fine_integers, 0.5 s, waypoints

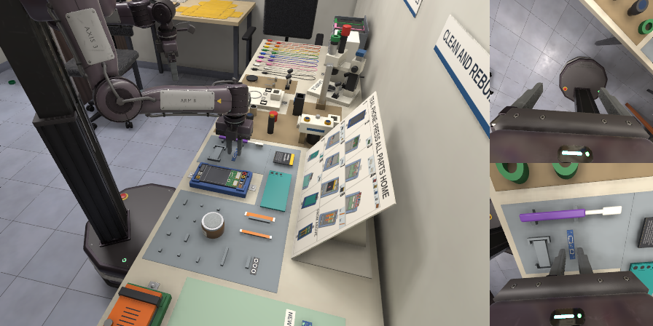R 407 -219 26, 0 0 -100, 85 -52 0, 22. L 269 149 163, 0 0 -100, 0 -100 0, 110. Base. Camera 200 -932 652, 24 70 -68, 95 -31 2
40661,-21905,2625,-27378,-15343,-43,2200,26859,14892,16313,-31416,-6,33,11000,0,0,0

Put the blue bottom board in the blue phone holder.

40710,-21960,1197,-27377,-15342,-45,1900,26864,14892,16298,-31422,-7,10,11000,6,6,0
